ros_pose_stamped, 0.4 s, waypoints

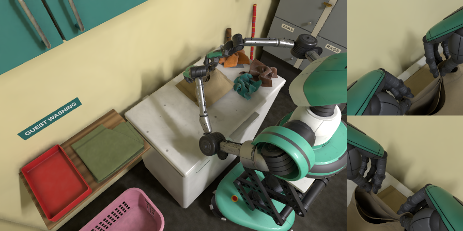R 594 -62 1013, -7 24 -97, 97 26 -1, 0, tips 14 48 121, 23 55 126, 3 58 126, -12 57 120, -28 51 110. L 594 39 1013, -7 -26 -96, -96 27 0, 0, tips 16 -49 120, 25 -56 126, 5 -56 126, -12 -54 120, -28 -51 109. Base. Camera 36 675 1906, 44 -36 -83, -68 -74 -4
right_pose: {position: {x: 0.5939, y: -0.0619, z: 1.0132}, orientation: {x: -0.605, y: -0.786, z: -0.075, w: 0.102}}
right_gripper: {position: 0.0000}
right_thumb: {thumb_x: 0.0141, thumb_y: 0.0477, thumb_z: 0.1213}
right_index: {index_x: 0.0234, index_y: 0.0552, index_z: 0.1265}
right_middle: {middle_x: 0.0032, middle_y: 0.0579, middle_z: 0.1255}
right_ring: {ring_x: -0.0121, ring_y: 0.0568, ring_z: 0.1199}
right_little: {little_x: -0.0280, little_y: 0.0510, little_z: 0.1096}
left_pose: {position: {x: 0.5942, y: 0.0390, z: 1.0125}, orientation: {x: 0.599, y: -0.789, z: 0.083, w: 0.107}}
left_gripper: {position: 0.0000}
left_thumb: {thumb_x: 0.0162, thumb_y: -0.0493, thumb_z: 0.1205}
left_index: {index_x: 0.0254, index_y: -0.0561, index_z: 0.1262}
left_middle: {middle_x: 0.0048, middle_y: -0.0560, middle_z: 0.1257}
left_ring: {ring_x: -0.0124, ring_y: -0.0544, ring_z: 0.1196}
left_little: {little_x: -0.0276, little_y: -0.0512, little_z: 0.1089}
base: {forward: 0.0000, left: 0.0000, turn_left: 0.000}

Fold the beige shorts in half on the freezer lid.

right_pose: {position: {x: 0.6108, y: -0.0634, z: 1.0059}, orientation: {x: -0.607, y: -0.785, z: -0.077, w: 0.098}}
right_thumb: {thumb_x: 0.0190, thumb_y: 0.0718, thumb_z: 0.1075}
right_index: {index_x: 0.0191, index_y: 0.0334, index_z: 0.1165}
right_middle: {middle_x: 0.0049, middle_y: 0.0475, middle_z: 0.1209}
right_ring: {ring_x: -0.0121, ring_y: 0.0566, ring_z: 0.1198}
right_little: {little_x: -0.0280, little_y: 0.0509, little_z: 0.1097}
left_pose: {position: {x: 0.6110, y: 0.0390, z: 1.0057}, orientation: {x: 0.601, y: -0.788, z: 0.086, w: 0.105}}
left_thumb: {thumb_x: 0.0191, thumb_y: -0.0710, thumb_z: 0.1083}
left_index: {index_x: 0.0195, index_y: -0.0358, index_z: 0.1167}
left_middle: {middle_x: 0.0050, middle_y: -0.0459, middle_z: 0.1204}
left_ring: {ring_x: -0.0124, ring_y: -0.0543, ring_z: 0.1196}
left_little: {little_x: -0.0275, little_y: -0.0521, little_z: 0.1089}
base: {forward: 0.0001, left: 0.0000, turn_left: 0.000}
